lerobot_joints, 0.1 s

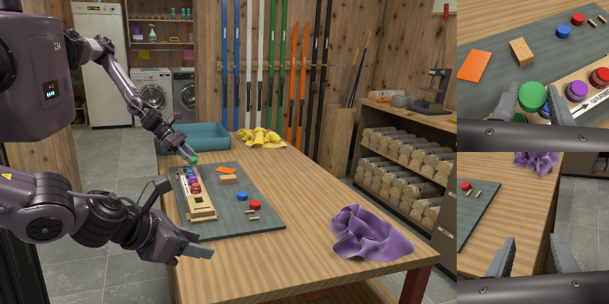R joints 7 94 -46 120 1 -3 -106, 484 -291 1034, 71 42 -57, 50 -86 0, 45. L joints 66 91 -117 122 10 -16 -109, 442 304 969, 72 -25 -64, -34 -94 -2, 36. Torso joints 857. Base. Camera 505 -786 1414, 6 93 -36, 100 -6 1
{"right_j1.pos": 6.6, "right_j2.pos": 94.1, "right_j3.pos": -45.7, "right_j4.pos": 120.3, "right_j5.pos": 1.4, "right_j6.pos": -2.8, "right_j7.pos": -105.9, "right_grip.pos": 41, "left_j1.pos": 66.2, "left_j2.pos": 90.6, "left_j3.pos": -117.4, "left_j4.pos": 121.7, "left_j5.pos": 9.6, "left_j6.pos": -16.3, "left_j7.pos": -109.1, "left_grip.pos": 33, "t1.pos": 857.4, "forward.pos": 0.0, "left.pos": 0.0, "turn_left.pos": 0.0}

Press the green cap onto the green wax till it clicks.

{"right_j1.pos": 6.7, "right_j2.pos": 94.0, "right_j3.pos": -45.7, "right_j4.pos": 120.2, "right_j5.pos": 1.4, "right_j6.pos": -2.8, "right_j7.pos": -105.9, "right_grip.pos": 41, "left_j1.pos": 62.3, "left_j2.pos": 91.2, "left_j3.pos": -120.3, "left_j4.pos": 123.8, "left_j5.pos": 21.7, "left_j6.pos": -22.6, "left_j7.pos": -108.9, "left_grip.pos": 0, "t1.pos": 857.4, "forward.pos": 0.0, "left.pos": 0.0, "turn_left.pos": 0.0}
